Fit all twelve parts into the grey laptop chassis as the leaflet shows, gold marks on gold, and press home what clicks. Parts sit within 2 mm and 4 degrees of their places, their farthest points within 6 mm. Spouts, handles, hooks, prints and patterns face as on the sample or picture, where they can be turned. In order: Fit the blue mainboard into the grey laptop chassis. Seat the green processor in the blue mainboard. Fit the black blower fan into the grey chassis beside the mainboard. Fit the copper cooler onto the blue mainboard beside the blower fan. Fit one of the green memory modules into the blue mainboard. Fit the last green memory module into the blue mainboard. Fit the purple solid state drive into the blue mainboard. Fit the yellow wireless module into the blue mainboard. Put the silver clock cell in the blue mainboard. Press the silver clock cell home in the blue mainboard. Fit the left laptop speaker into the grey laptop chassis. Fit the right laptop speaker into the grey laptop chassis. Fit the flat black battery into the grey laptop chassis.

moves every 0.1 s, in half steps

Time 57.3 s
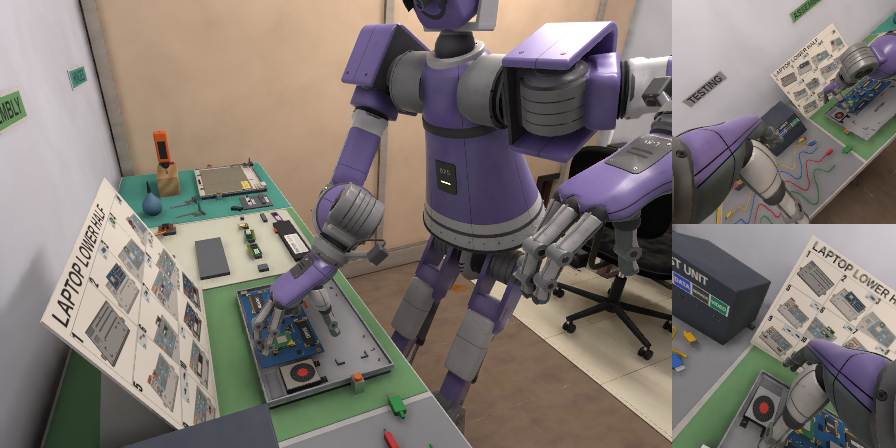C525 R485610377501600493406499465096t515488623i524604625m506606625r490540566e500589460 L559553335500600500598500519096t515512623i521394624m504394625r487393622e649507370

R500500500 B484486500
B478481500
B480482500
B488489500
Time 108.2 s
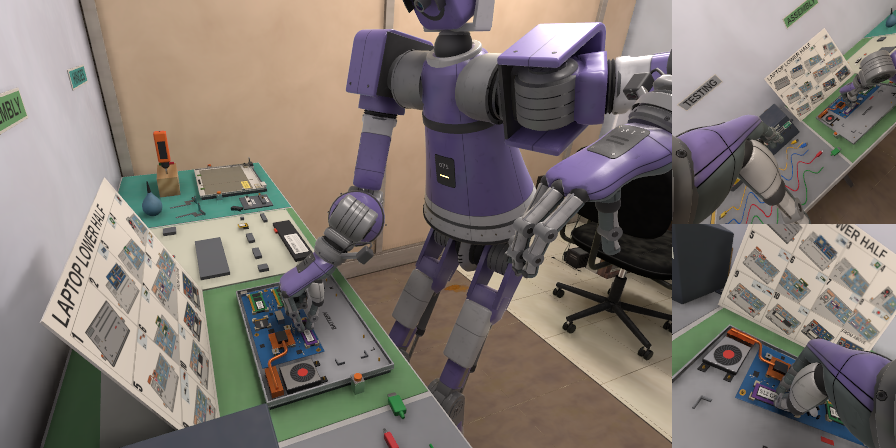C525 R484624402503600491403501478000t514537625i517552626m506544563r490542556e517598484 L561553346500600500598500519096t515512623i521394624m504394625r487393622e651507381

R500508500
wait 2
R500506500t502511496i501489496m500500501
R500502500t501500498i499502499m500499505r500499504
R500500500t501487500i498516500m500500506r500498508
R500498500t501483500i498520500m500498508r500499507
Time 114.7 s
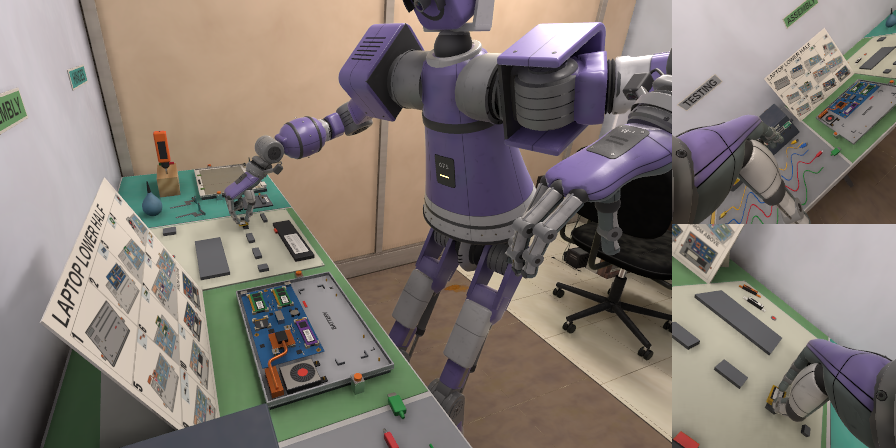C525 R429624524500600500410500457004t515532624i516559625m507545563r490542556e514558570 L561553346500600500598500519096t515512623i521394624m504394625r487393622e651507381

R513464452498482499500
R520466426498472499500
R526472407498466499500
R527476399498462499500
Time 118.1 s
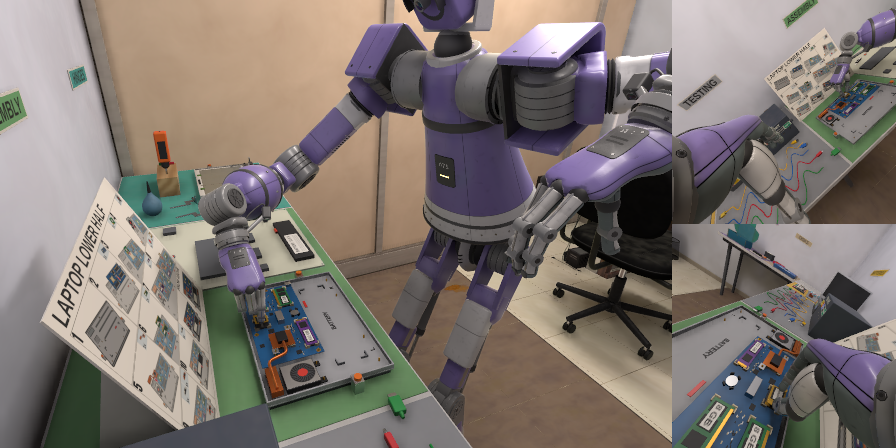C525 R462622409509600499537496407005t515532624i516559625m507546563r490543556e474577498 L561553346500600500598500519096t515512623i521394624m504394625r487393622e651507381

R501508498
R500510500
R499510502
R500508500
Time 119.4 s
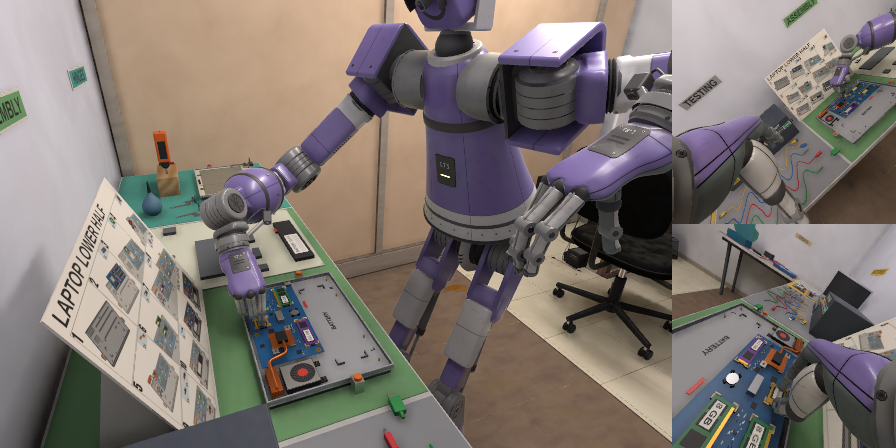C525 R462624408509600499536495407005t516532623i516558625m507546563r490543556e475578497 L562553346500600500598500519096t515512623i521394624m504394625r487393622e651507381

hold
R499536502
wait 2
R501524503t500509498i501492497m500499501r500500501
R501512503t499503500i500499499m500499504r500499504
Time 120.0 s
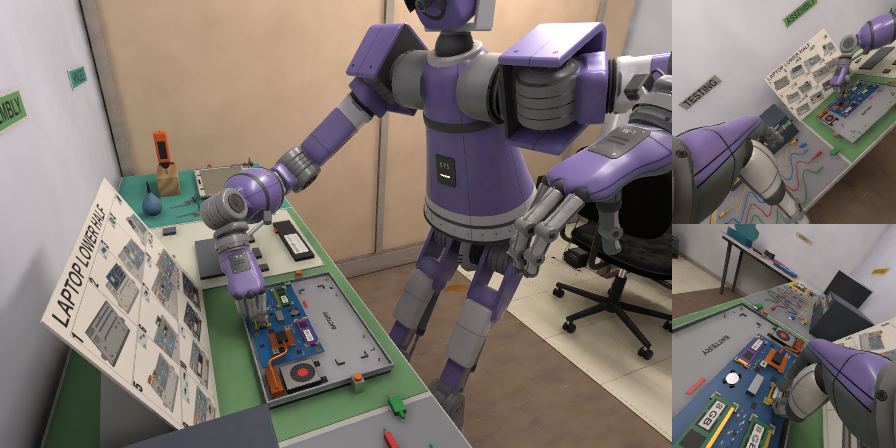C525 R462624408509600499536496407005t516532623i516558625m507545563r490543556e475578497 L562553346500600500598500519096t515512623i521394624m504394625r487393622e651507381

R499506502t499496501i499507500m500498508r500497507
R499500502t499494501i499509500m499499509r500499506
R500494500t499492501i499509501r500499506
R500488500t499491501m500499503r500500504
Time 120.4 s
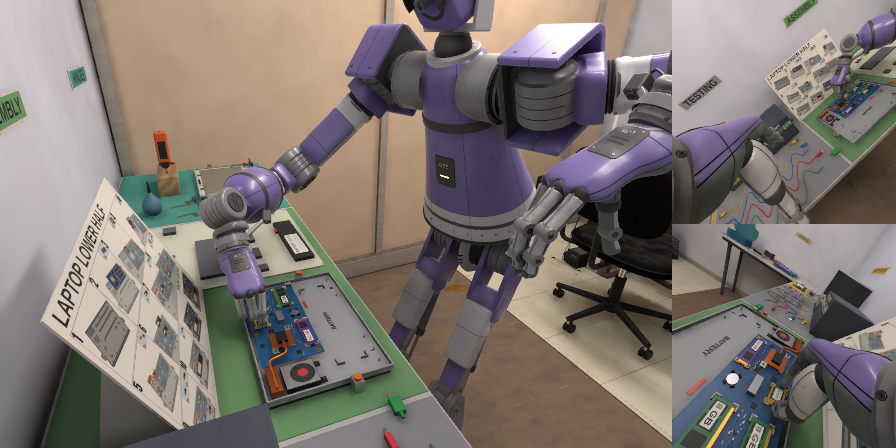C525 R462623408509600499536496407014t515527624i515567625m506544573r490541564e474578497 L561553346500600500598500519096t515512623i521394624m504394625r487393622e651508381

R500480500t500496500i500501500m500500502
R502476501t500499500
R502476501t500501500
R500478500
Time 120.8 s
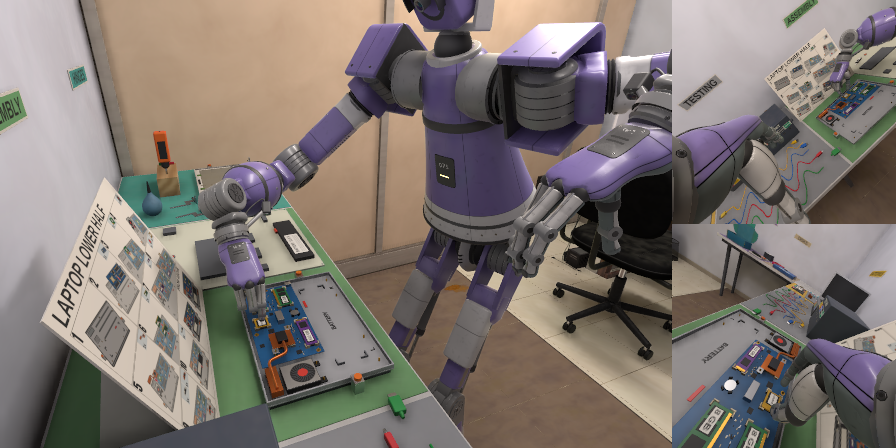C525 R462619409509600499536496407016t515525624i515568625m506543574r490541566e473577498 L561553346500600500598500519096t515512623i521394624m504394625r487393622e651507381

R500486500t500501500
Rt500501500
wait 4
Rt500496501i500506501
Rt500485502i499518502
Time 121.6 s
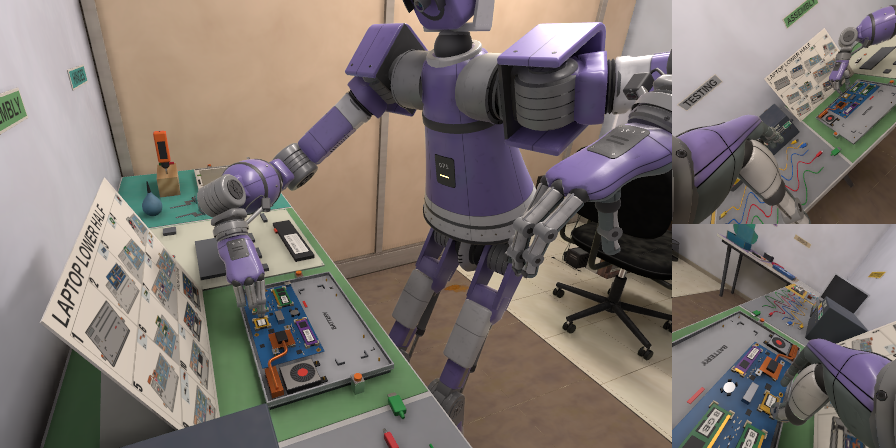C525 R462617408509600499536496407016t515525625i515569626m506544574r490541566e473576498 L561553346500600500598500519096t515512623i521394624m504394625r487393622e651507381

Rt500472501i500528501
Rt500468498i500527498
Rt500477496i501520496
Rt500488497
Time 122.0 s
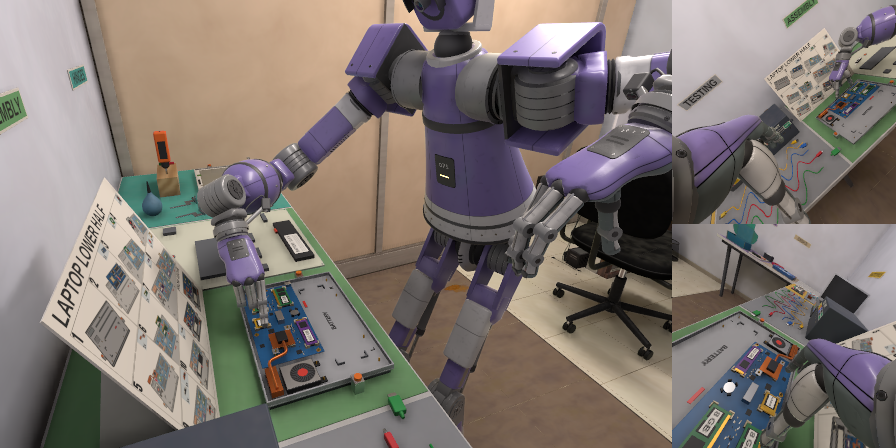C525 R462617408509600499536496407064t515492624i515599626m506544574r490541566e473576498 L561553346500600500598500519096t515512623i521394624m504394625r487393622e651507381

Ri500507498
hold
hold
Re495494502
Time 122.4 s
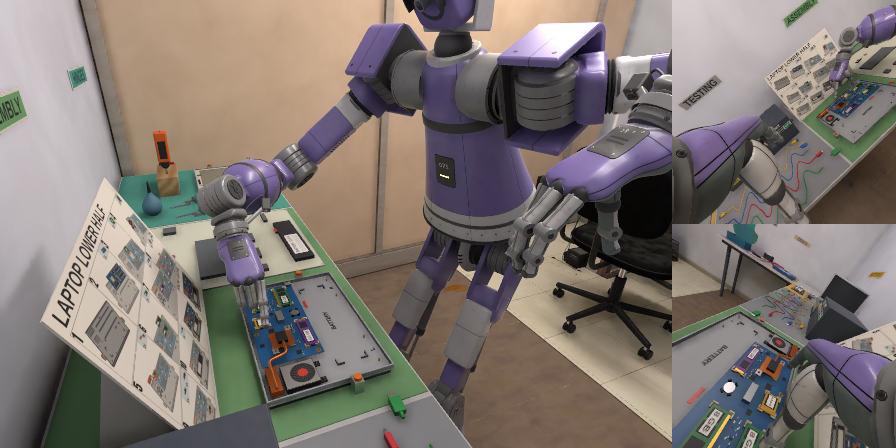C525 R462617408509600499536496407072t515488623i515605624m506544574r490541566e473576498 L561553346500600500598500519096t515512623i521394624m504394625r487393622e651507381

Re482480509
Re470466513
Re466460513
Re468458512
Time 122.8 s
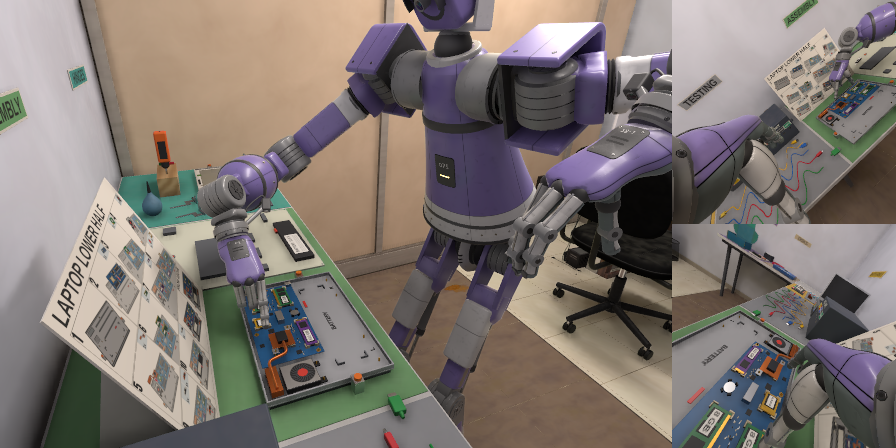C525 R462617408509600499536496407072t515488623i515606624m506544574r490541566e468570500 L561553346500600500598500519096t515512623i521394624m504394625r487393622e651507381

Re469456508
Re473458505
hold
hold
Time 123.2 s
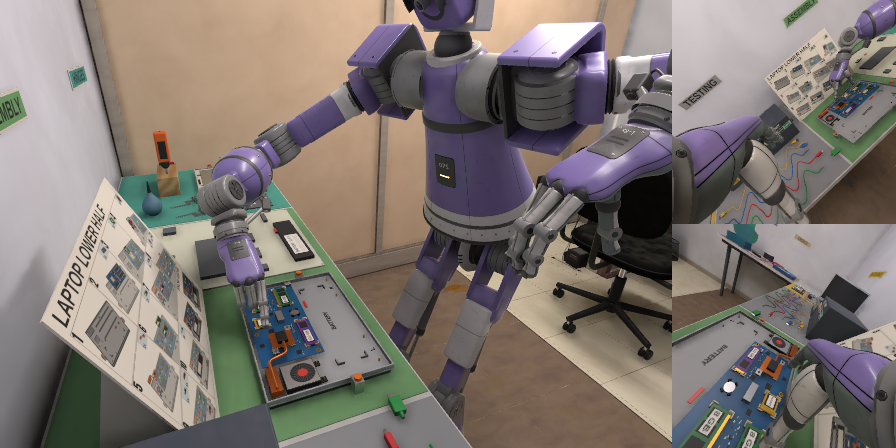C525 R462617409509600499536496407072t515488623i515606624m506544574r490541566e463563501 L561553346500600500598500519096t515512623i521394624m504394625r487393622e651507381

hold
hold
R492490510500504500500t500505501i500495501
R483482524500508500500t500511502i500489502
R468478548499518502500t500513501i500489501
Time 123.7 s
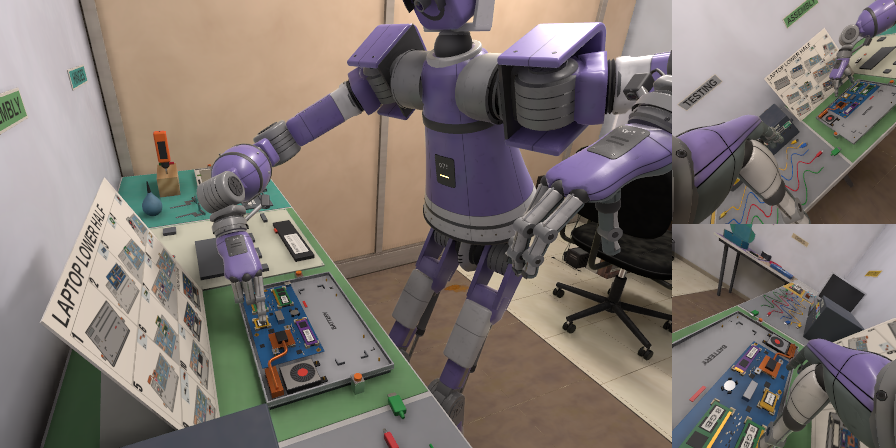C525 R460616411509600499534496406064t515493624i515600625m506544574r490541566e462562504 L561553346500600500598500519096t515512623i521394624m504394625r487393622e651507381

R459482568499524502500t500512499i500487496e494476576
R452486583501530503500t500510493i500489490
R448490592501534503500t500511486i500488484
R450494593501534503500t501510484i501489486
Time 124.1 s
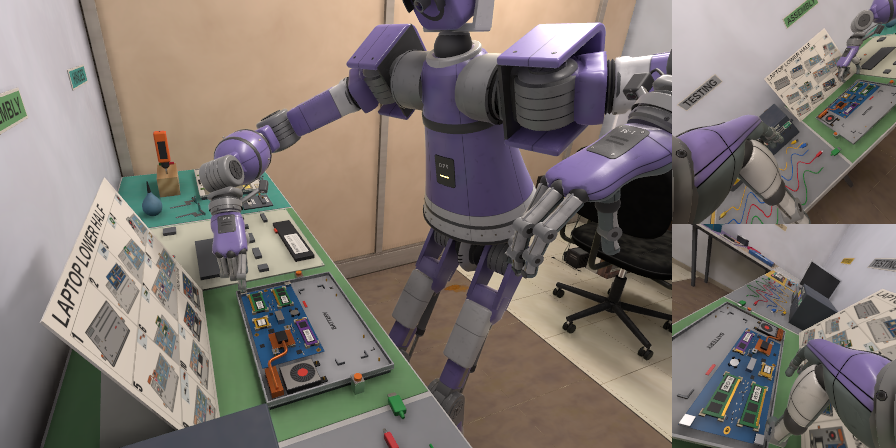C525 R451612426507600497514496401039t515509618i515582615m506544574r490541566e462557521 L561553346500600500598500519096t515512623i521394624m504394625r487393622e651508381

R447498596501534503500t501509488i501490492
R446502593501534503500i500497497
R445504591501534503500i500497500
R441506587502534501500t500502500i500499500
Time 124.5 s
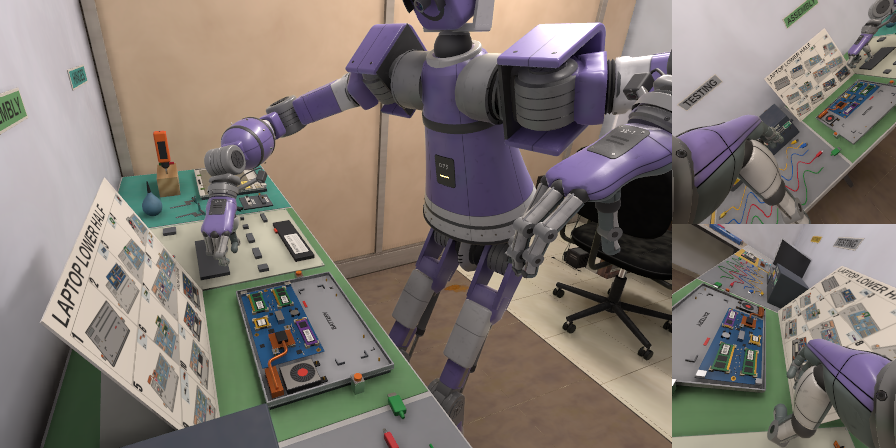C525 R440612445504600496490497401026t516518606i516574607m506544574r490541566e466551538 L561553346500600500598500519096t515512623i521394624m504394625r487393622e651508381

R436506584504534501500t500503500i501497500m500500499
R431510580503532503500t500502500i500499500m501500500
R426512576503532503500i500498500m501500500e510474527
R418514571501532503500t500503499i500496499m500500499r500500499
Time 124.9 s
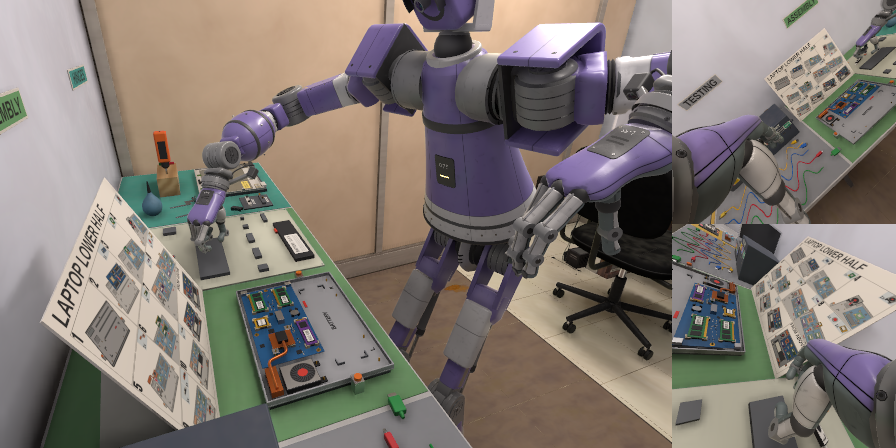C525 R426614462502600498467498406022t516520606i517572608m507544574r490541566e469545546 L561553346500600500598500519096t515512623i521394624m504394625r487393622e651508381

R416516564501530503500t500499500i500500499m499500500r500500501
R412522558504528501500t501500500i500502500
R408524550504526501500r500500501
R406528543501524503500t500501500
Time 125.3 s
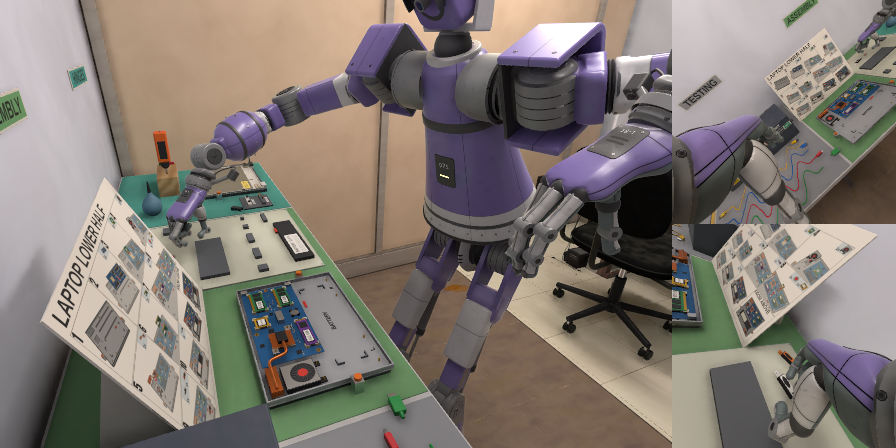C525 R408618474501600499448500414022t517521606i517572607m506544574r490541566e469546544 L561553346500600500598500519096t515512623i521394624m504394625r487393622e651507381

R410532538501522503500
R427538527502516501500
R445538517502512501500
R469532508
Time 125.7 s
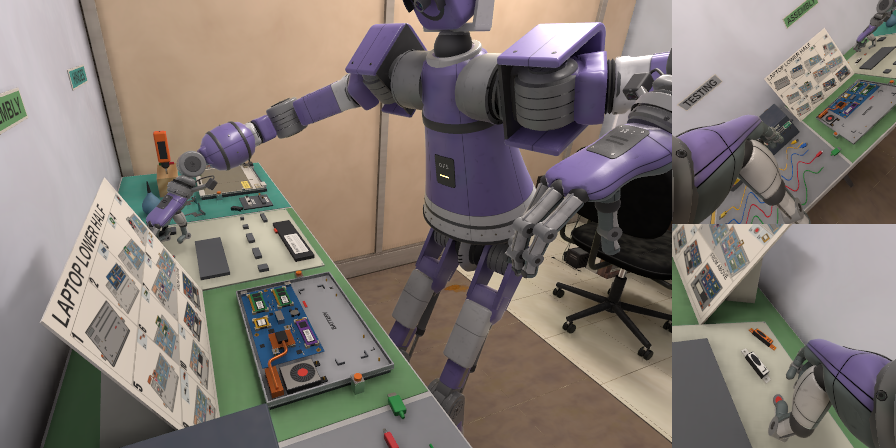C525 R392625480501600499438500421021t517522606i517572607m506544574r490541566e466553535 L561553346500600500598500519096t515512623i521394624m504394625r487393622e651507381

R487520502
R496512499501500503500
hold
hold
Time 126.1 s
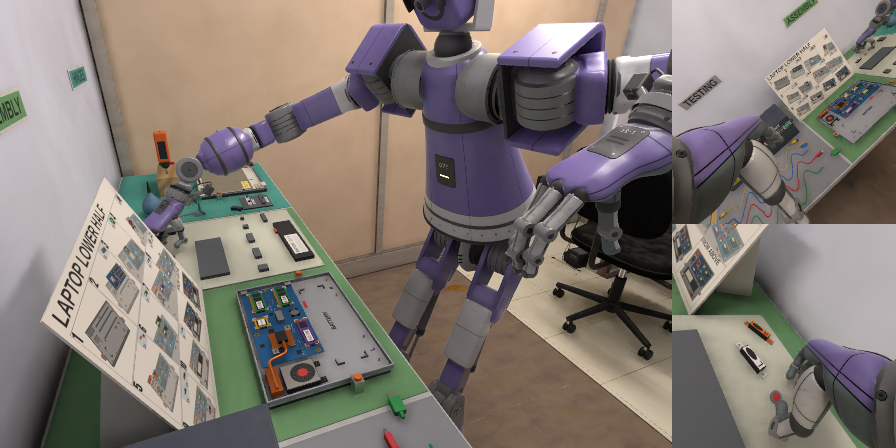C525 R390628481500600500437500422021t517522606i517572607m506544574r490541566e465555532 L561553346500600500598500519096t515512623i521394624m504394625r487393622e651507381

hold
hold
R501510503t500505500i500495500
R503518503
R502522501t501504500
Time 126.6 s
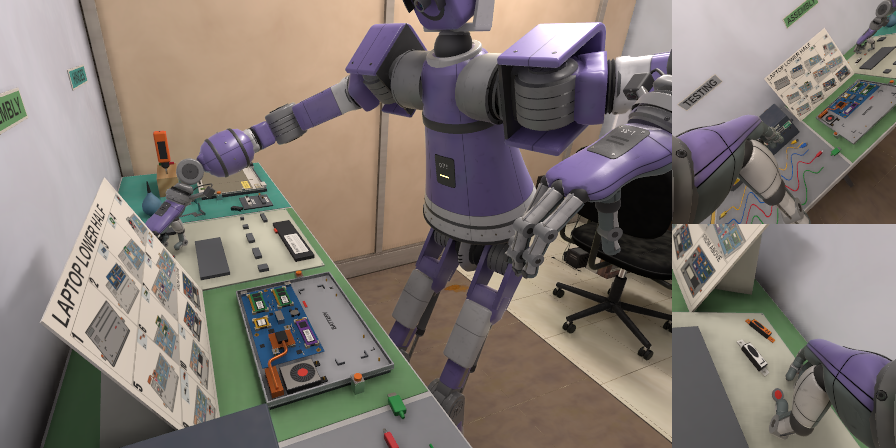C525 R391630481500600500437500422016t517525606i517569607m506544574r490541566e466556532 L561553346500600500598500519096t515512623i521394624m504394625r487393622e651507381

R501518498i501495500
R500512500t501501500
R500508500t500502500i500495500
R500504500t500503500i500495500
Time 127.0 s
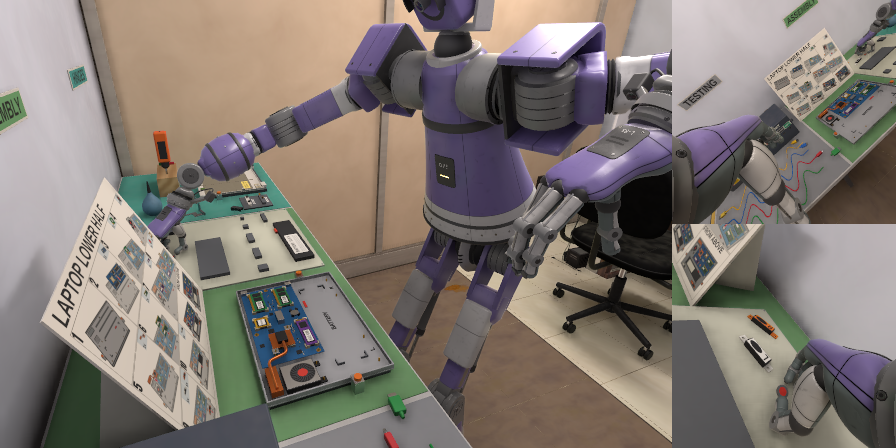C525 R391633481500600500437500422011t518527606i518564608m506543574r490541566e466557530 L561553346500600500598500519096t515512623i521394624m504394625r487393622e651507381

Rt500503500i500495500
Rt500504500i501495500
Ri501495500
Rt500503500i501495500
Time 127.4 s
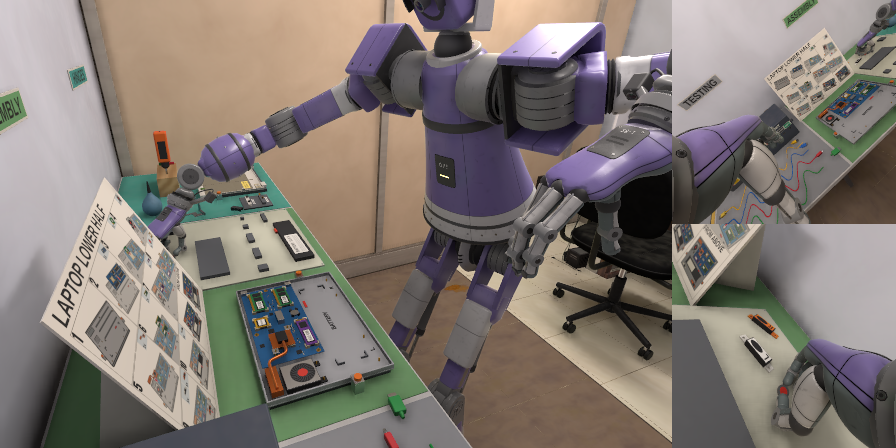C525 R391633481500600500437499422006t517531607i518560608m506543574r490541566e466557530 L561553346500600500598500519096t515512623i521394624m504394625r487393622e651507381

Rt500501499i500498499r500500499
Rt500503497i500497497m500500497r500500497
hold
Rt501505498i501494498m500500497r500500497
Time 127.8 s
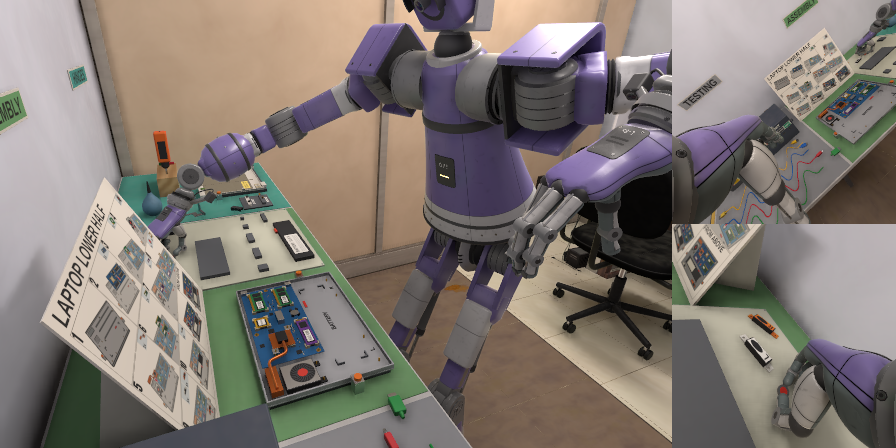C525 R391633481500600500437500422006t518531606i518560608m506544572r490541564e466557530 L561553346500600500598500519096t515512623i521394624m504394625r487393622e651507381

Rm500500497r500500497
R500498500
R500496500t500504498i501494497m500500497r500500497
R500488500
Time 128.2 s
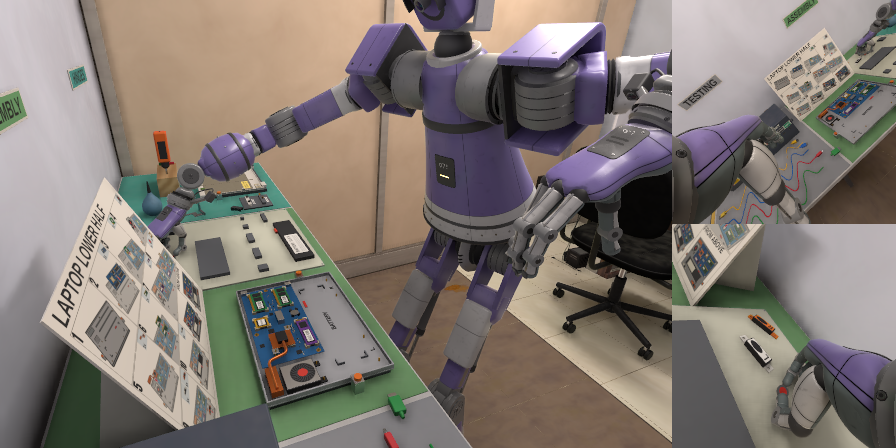C525 R391633481500600500437500422005t518531607i518559609m506544568r490541561e466557530 L561553346500600500598500519096t515512623i521394624m504394625r487393622e651507381

R505474498500502500500m500500497r500501497
R515460495
R538452484500504500500e506456549
R561448473497508501500m500501499r500501499
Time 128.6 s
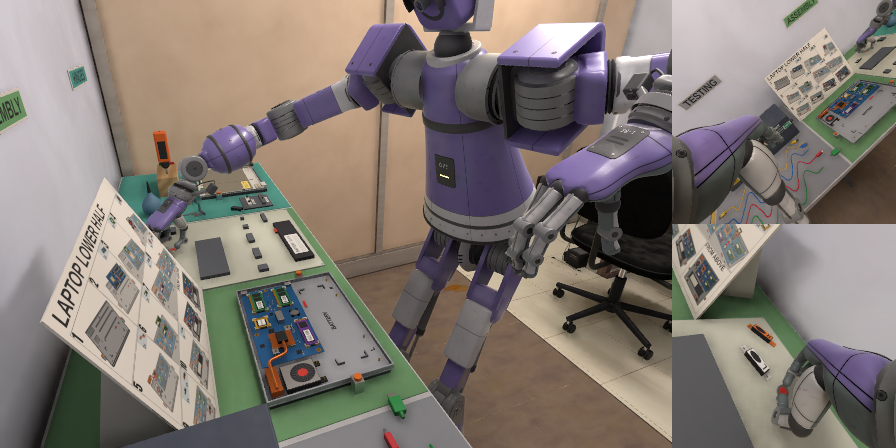C525 R393627480500600500437500423005t518531607i518559609m506544566r490542558e466552537 L561553346500600500598500519096t515512623i521394624m504394625r487393622e651507381

R584450462497512501500
R596462457496512501500
R603468449496514501500
R606474446496514501500
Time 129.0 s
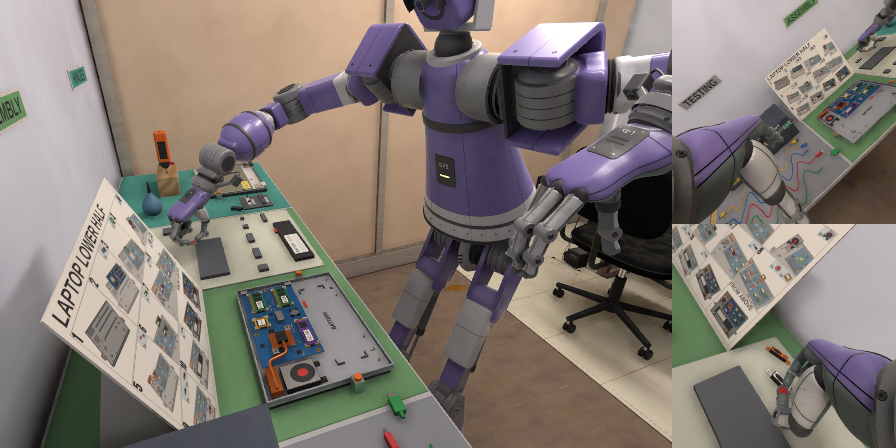C525 R412617471498600498430497429006t518531608i518559609m506544565r490542557e470544547 L561553346500600500598500519096t515512623i521394624m504394625r487393622e651507381

R604480441497514503500
R599484442497514503500
R599488437497516503500
R597490437497516503500
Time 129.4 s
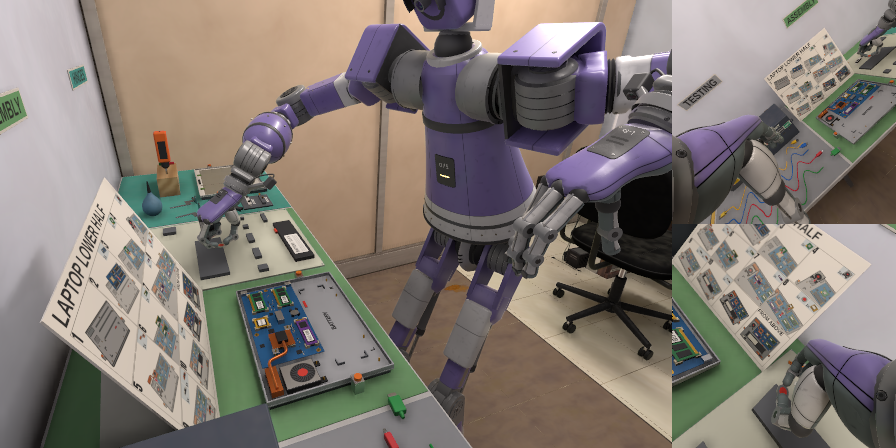C525 R431614461495600497424494435006t518531608i518559609m506544565r490542557e472547548 L561553346500600500598500519096t515512623i521394624m504394625r487393622e651507381

R597494430495516502500
R593496429497516503500e499570442
R592502425497518503500e501582426
R586504424498518506500e508586412
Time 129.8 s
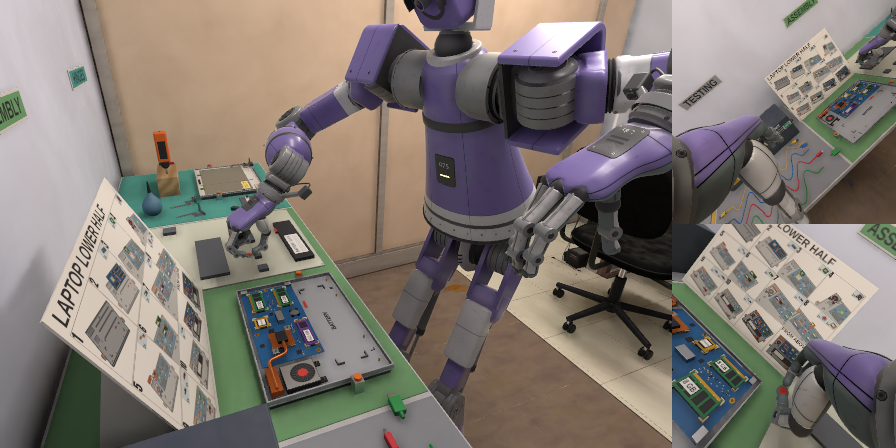C525 R450612447492600495417491445006t518531608i518559609m506544565r490542557e472561537 L561553346500600500598500519096t515512623i521394624m504394625r487393622e651507381

R587512421499518504500e519592399
R580514418499516504500e528584391
R576526417499516504500e538578386
R572534415498516506500e544568388
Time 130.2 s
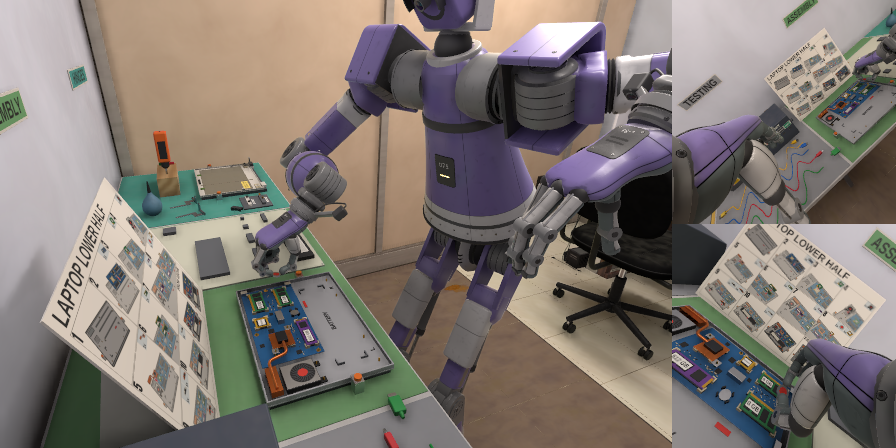C525 R469616429488599494411487457006t518531608i518559609m506544565r490542557e478579515 L561553346500600500598500519096t515512623i521394624m504394625r487393622e651507381

R556542431499514504500e542550411
R539544450499510502500e536532441
R518534474499506502500
R508524490
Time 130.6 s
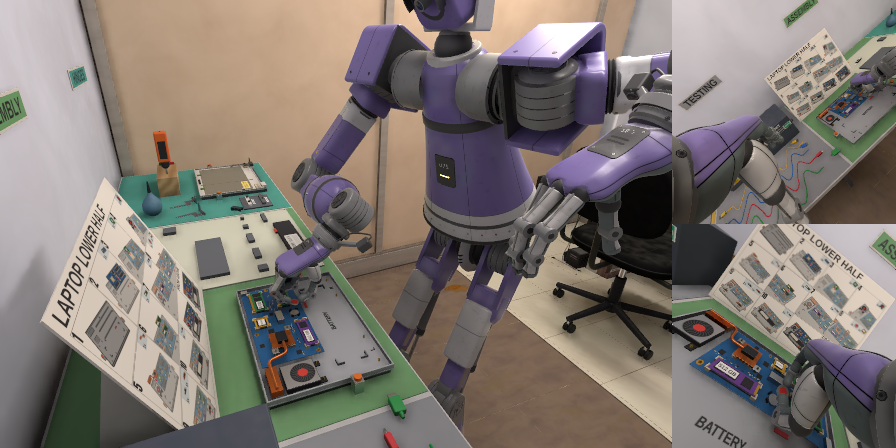C525 R478624418485599495408484464006t518531608i518559609m506544565r490542557e485587501 L561553346500600500598500519096t515512623i521394624m504394625r487393622e651507381

R501512498
hold
hold
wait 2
R497504501
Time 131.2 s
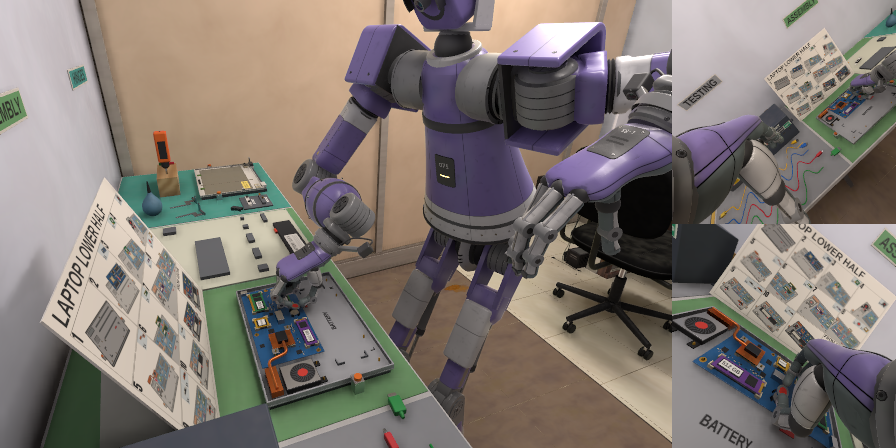C525 R478625417485599494408484464006t518531608i518559609m506544565r490542557e486587501 L561553346500600500598500519096t515512623i521394624m504394625r487393622e651507381

R497506503
R497508503
R497506501
R500508500
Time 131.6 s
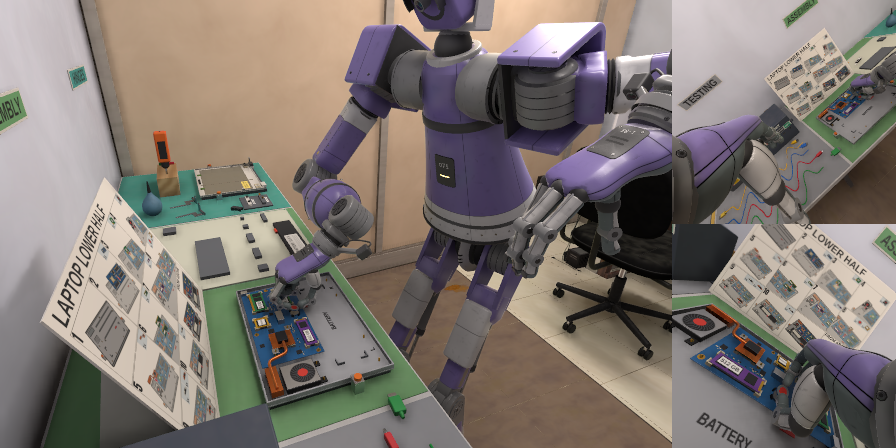C525 R477626418485599494408484465006t518531608i518559609m506544565r490542557e486587502 L561553346500600500598500519096t515512623i521394624m504394625r487393622e651507381

R500508500
R502510501
R500508500
R500508500
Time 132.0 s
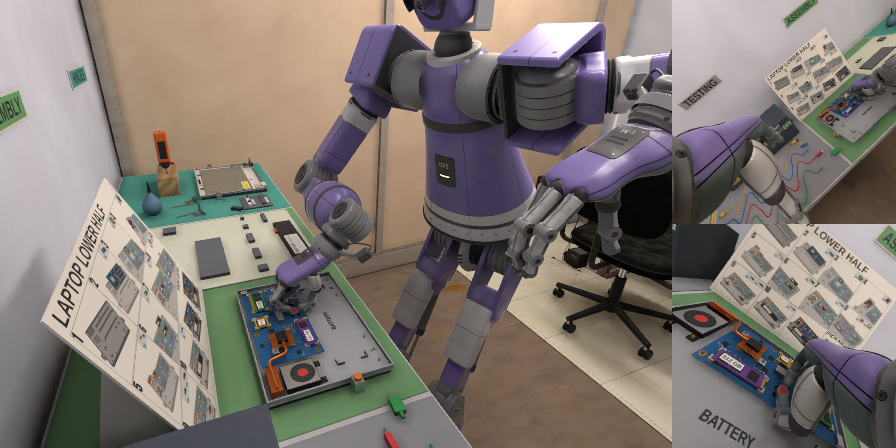C525 R477628418485599494408484464006t518531607i518559609m506544565r490542557e486588502 L561553346500600500598500519096t515512623i521394624m504394625r487393622e651507381

hold
R500504500
hold
hold
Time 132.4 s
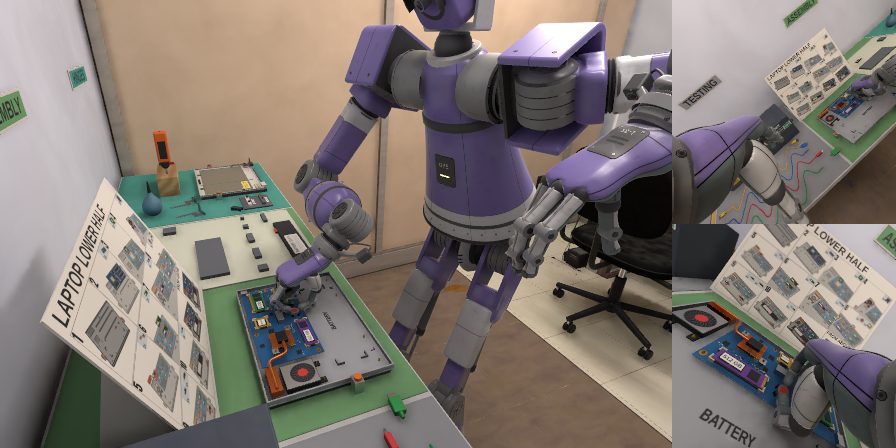C525 R477628418485599494408484464006t518531607i518560609m506544565r490542557e486588503 L561553346500600500598500519096t515512623i521394624m504394625r487393622e651507381

R500500500
hold
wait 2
Rt500502498i501496498
R498502499t500501500i500499500
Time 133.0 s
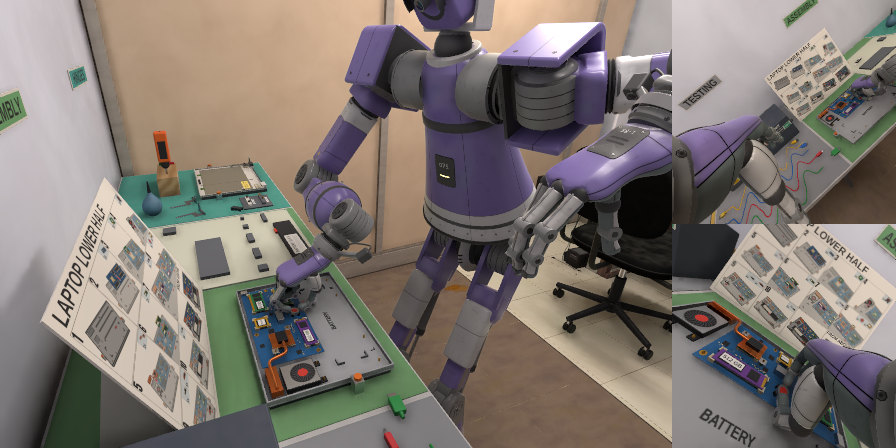C525 R477628418485599494408484464006t518531607i518560609m506544565r490542557e486588502 L561553346500600500598500519096t515512623i521394624m504394625r487393622e651507381

Rt500499500i500501500
Rt500498500i500502500
Rt500497500i500503500
hold
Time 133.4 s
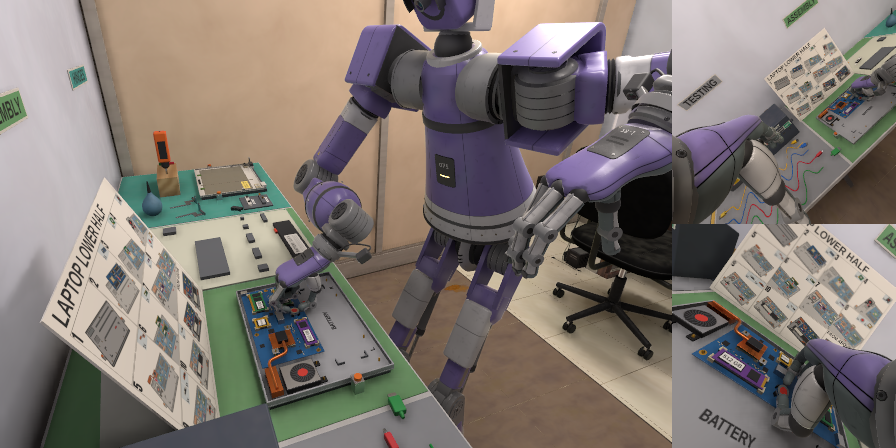C525 R477629418485599494408484464008t518530607i518561609m506544565r490542557e486588502 L561553346500600500598500519096t515512623i521394624m504394625r487393622e651507381

Rt500498500
Rt500501500
hold
R500498500
R500496500
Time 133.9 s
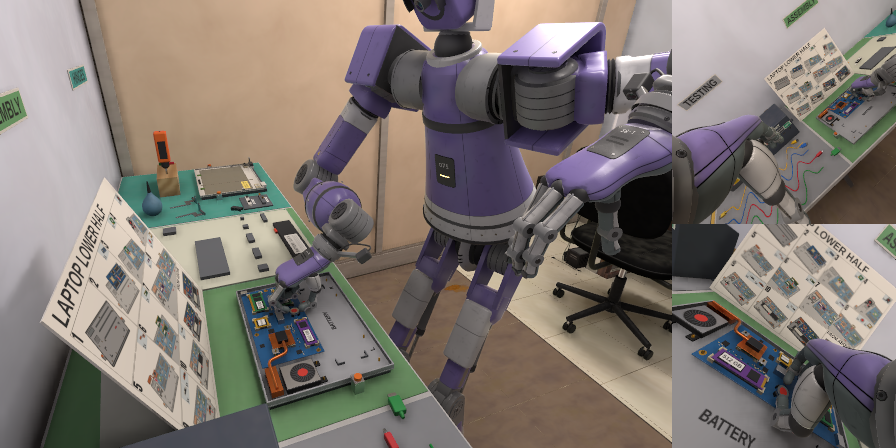C525 R477628418485599494408484464009t518529607i518563609m506544565r490542557e486588502 L561553346500600500598500519096t515512623i521394624m504394625r487393622e651507381

R500490500i499502500m500500502r500499502
R500490500i500501499m500499505r500499505
Rm500499507r500498506
Rt500501499r500499505
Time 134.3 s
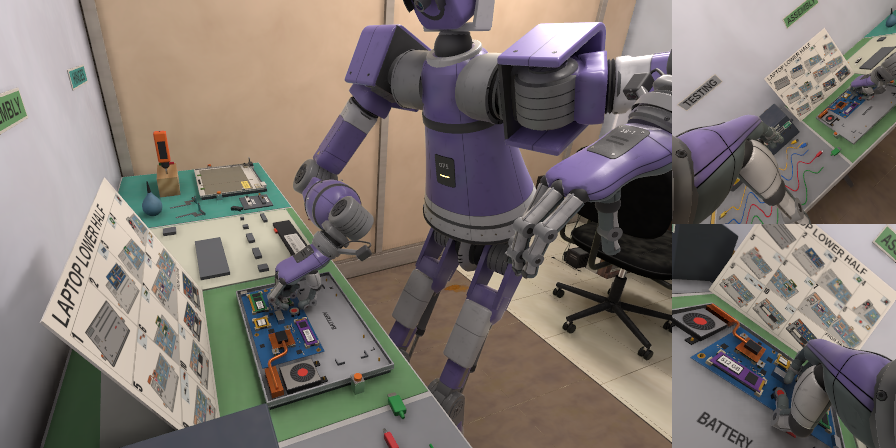C525 R477627418485599494408484465009t518530607i518564608m506543571r490541563e486587502 L561553346500600500598500519096t515512623i521394624m504394625r487393622e651507381

Rm500500504r500499504
hold
R502500501501504498500t500504500i500495500m500500502
R504502499499514496500t500505500
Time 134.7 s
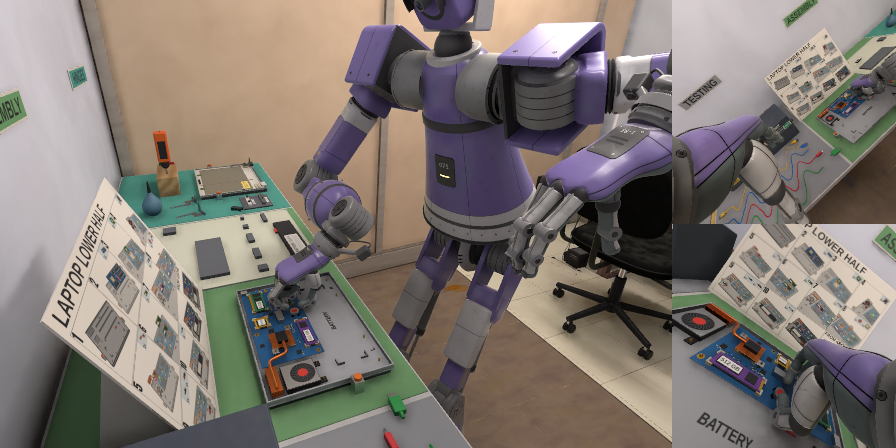C525 R477627418486599495407485466005t518532606i518562608m506543574r490540566e486588502 L561553346500600500598500519096t515512623i521394624m504394625r487393622e651507381

R504504499498520495500i500495500
R502506501499514497500i501495500
R502508501i501495500
R501514503t500501500i501495500
